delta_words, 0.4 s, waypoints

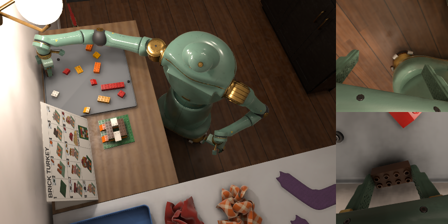R -532 1285 822, -15 99 -9, 49 -1 -87, 62. L 462 1628 517, 0 100 -1, -87 0 50, 110. Base. Camera 2122, 10 90 42, 99 -11 0

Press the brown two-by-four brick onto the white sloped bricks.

R right 59 up 27 near 48 ccw 27 close 10 L right 0
